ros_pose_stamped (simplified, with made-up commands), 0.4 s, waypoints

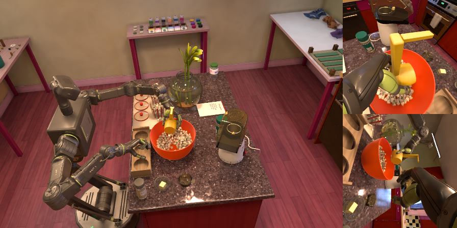R 472 -236 1168, 71 -7 -70, 34 91 25, 42, tips 15 19 124, 24 75 125, 6 76 125, -10 40 66, -21 39 59. L 607 -7 1135, -27 -52 -81, -96 14 23, 67, tips 17 -6 125, 21 -88 126, 4 -89 125, -13 -90 121, -28 -85 109. Base. Camera 671 -1178 2267, -3 75 -66, 100 -2 -7
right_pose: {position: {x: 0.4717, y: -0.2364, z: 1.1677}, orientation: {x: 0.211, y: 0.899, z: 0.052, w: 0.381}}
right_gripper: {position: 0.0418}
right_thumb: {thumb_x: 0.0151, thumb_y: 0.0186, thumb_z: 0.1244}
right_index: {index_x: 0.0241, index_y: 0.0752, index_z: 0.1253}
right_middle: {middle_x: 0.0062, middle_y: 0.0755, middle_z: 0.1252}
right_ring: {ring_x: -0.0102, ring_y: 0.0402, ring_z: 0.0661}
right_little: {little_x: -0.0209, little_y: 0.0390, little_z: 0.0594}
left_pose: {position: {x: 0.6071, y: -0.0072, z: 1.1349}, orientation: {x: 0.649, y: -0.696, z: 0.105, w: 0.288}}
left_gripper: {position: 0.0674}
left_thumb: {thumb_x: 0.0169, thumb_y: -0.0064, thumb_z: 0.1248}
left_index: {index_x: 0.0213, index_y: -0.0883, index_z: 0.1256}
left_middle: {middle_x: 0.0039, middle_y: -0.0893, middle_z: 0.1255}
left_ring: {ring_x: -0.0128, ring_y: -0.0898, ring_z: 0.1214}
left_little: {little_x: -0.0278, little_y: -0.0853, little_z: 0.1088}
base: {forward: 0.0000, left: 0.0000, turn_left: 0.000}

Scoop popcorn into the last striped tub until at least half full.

right_pose: {position: {x: 0.4717, y: -0.2373, z: 1.1674}, orientation: {x: 0.211, y: 0.899, z: 0.052, w: 0.381}}
right_gripper: {position: 0.0422}
right_thumb: {thumb_x: 0.0152, thumb_y: 0.0180, thumb_z: 0.1244}
right_index: {index_x: 0.0241, index_y: 0.0750, index_z: 0.1253}
right_ring: {ring_x: -0.0104, ring_y: 0.0404, ring_z: 0.0657}
right_little: {little_x: -0.0212, little_y: 0.0390, little_z: 0.0596}
left_pose: {position: {x: 0.6296, y: -0.0744, z: 1.1200}, orientation: {x: 0.648, y: -0.687, z: 0.094, w: 0.315}}
left_gripper: {position: 0.0527}
left_thumb: {thumb_x: 0.0168, thumb_y: -0.0376, thumb_z: 0.1207}
left_index: {index_x: 0.0209, index_y: -0.0719, index_z: 0.1254}
left_middle: {middle_x: 0.0043, middle_y: -0.0801, middle_z: 0.1246}
left_ring: {ring_x: -0.0121, ring_y: -0.0865, ring_z: 0.1216}
left_little: {little_x: -0.0279, little_y: -0.0853, little_z: 0.1088}
base: {forward: -0.0001, left: 0.0002, turn_left: 0.000}
